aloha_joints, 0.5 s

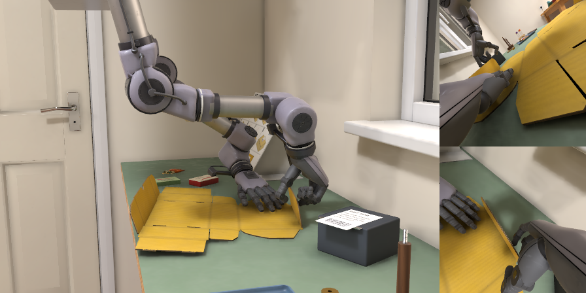R joints 7 -5 79 10 -72 -12, 438 -189 852, -38 10 -92, 90 26 -34, 26, tips 15 18 108, 23 74 110, 5 44 74, -11 40 66, -27 38 59. L joints 20 -6 37 57 -60 -113, 410 31 757, 7 -28 -96, -13 95 -29, 30, tips 56 -104 74, 30 -144 96, 5 -155 100, -20 -145 98, -44 -121 87. Torso joints 724. Base. Camera 3 -1272 1180, 23 96 -16, 97 -24 -1
[0.341, -0.106, 0.651, 0.995, -1.052, -1.967, 0.32, 0.056, -0.104, 0.074, 0.030, -0.144, 0.096, 0.005, -0.155, 0.100, -0.020, -0.145, 0.098, -0.044, -0.121, 0.087, 0.125, -0.080, 1.377, 0.171, -1.258, -0.216, 0.27, 0.015, 0.018, 0.108, 0.023, 0.074, 0.110, 0.005, 0.044, 0.074, -0.011, 0.040, 0.066, -0.027, 0.038, 0.059, 0.724, 0.000, 0.000, 0.000]

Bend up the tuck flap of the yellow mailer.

[0.341, -0.125, 0.629, 0.856, -0.992, -1.877, 0.16, 0.055, -0.104, 0.074, 0.028, -0.126, 0.113, 0.005, -0.131, 0.121, -0.018, -0.129, 0.112, -0.045, -0.121, 0.085, 0.242, -0.064, 1.199, 0.141, -1.211, -0.023, 0.25, 0.015, 0.018, 0.108, 0.023, 0.070, 0.109, 0.005, 0.043, 0.075, -0.011, 0.041, 0.066, -0.027, 0.038, 0.059, 0.723, 0.000, 0.000, 0.000]
